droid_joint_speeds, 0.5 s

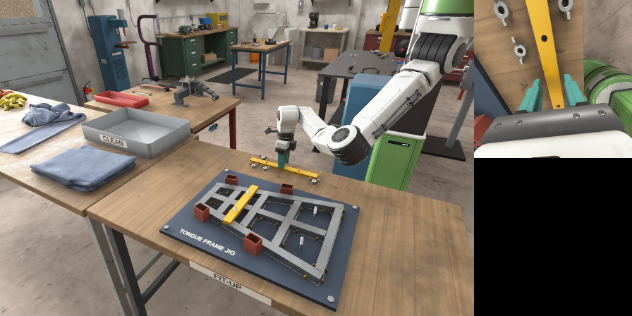R joints 27 52 108 111 131 90 -55, 356 -428 32, 0 1 -100, -100 -1 0, 44. Torso joints 538. Base. Camera 1355 -92 658, -75 -43 -50, -49 87 -1

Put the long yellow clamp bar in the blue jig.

[0.01, -0.02, 0.03, -0.07, 0.03, -0.06, 0.02, 0.53, 0.000, 0.000, 0.000, 0.000]
